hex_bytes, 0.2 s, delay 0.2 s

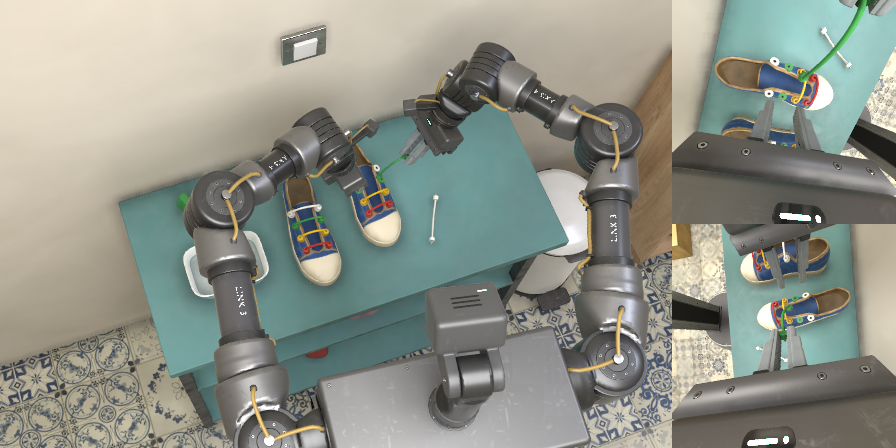R 190 1665 842, -44 86 -24, -45 2 89, 10. L 84 1726 819, 27 95 14, 46 1 -89, 28. Base. Camera 2674, 3 92 38, 100 -3 0

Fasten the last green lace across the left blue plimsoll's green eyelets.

84E84782E80084A7F8FFF800800800800800800BE5800800800
